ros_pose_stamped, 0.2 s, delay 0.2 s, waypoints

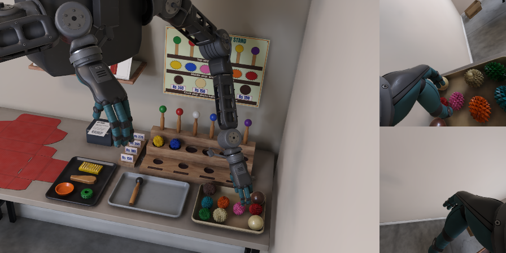R 422 -201 668, 0 0 -100, 100 0 0, 96, tips 15 -12 123, 21 106 124, 4 106 125, -13 107 122. L 348 407 91, 9 19 -98, -91 42 0, 58, tips 15 -10 124, 23 -83 126, 6 -83 125, -10 -40 66. Base. Camera 1092 -641 1170, -60 60 -53, 68 73 7
right_pose: {position: {x: 0.4219, y: -0.2005, z: 0.6678}, orientation: {x: -0.707, y: -0.707, z: 0.000, w: 0.000}}
right_gripper: {position: 0.0960}
right_thumb: {thumb_x: 0.0149, thumb_y: -0.0120, thumb_z: 0.1231}
right_index: {index_x: 0.0211, index_y: 0.1057, index_z: 0.1242}
right_middle: {middle_x: 0.0039, middle_y: 0.1063, middle_z: 0.1253}
right_ring: {ring_x: -0.0126, ring_y: 0.1067, ring_z: 0.1216}
left_pose: {position: {x: 0.3479, y: 0.4068, z: 0.0906}, orientation: {x: -0.536, y: 0.837, z: 0.057, w: 0.090}}
left_gripper: {position: 0.0581}
left_thumb: {thumb_x: 0.0150, thumb_y: -0.0102, thumb_z: 0.1245}
left_index: {index_x: 0.0233, index_y: -0.0831, index_z: 0.1257}
left_middle: {middle_x: 0.0064, middle_y: -0.0834, middle_z: 0.1254}
left_ring: {ring_x: -0.0099, ring_y: -0.0403, ring_z: 0.0661}
base: {forward: 0.0000, left: 0.0000, turn_left: 0.000}

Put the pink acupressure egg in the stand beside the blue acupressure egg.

right_pose: {position: {x: 0.4213, y: -0.2004, z: 0.6683}, orientation: {x: -0.707, y: -0.707, z: 0.000, w: 0.000}}
left_pose: {position: {x: 0.3479, y: 0.4068, z: 0.0826}, orientation: {x: -0.537, y: 0.837, z: 0.057, w: 0.090}}
left_gripper: {position: 0.0583}
left_thumb: {thumb_x: 0.0153, thumb_y: -0.0105, thumb_z: 0.1247}
left_index: {index_x: 0.0233, index_y: -0.0833, index_z: 0.1257}
left_middle: {middle_x: 0.0058, middle_y: -0.0834, middle_z: 0.1252}
left_ring: {ring_x: -0.0099, ring_y: -0.0402, ring_z: 0.0653}
base: {forward: -0.0002, left: -0.0001, turn_left: 0.000}
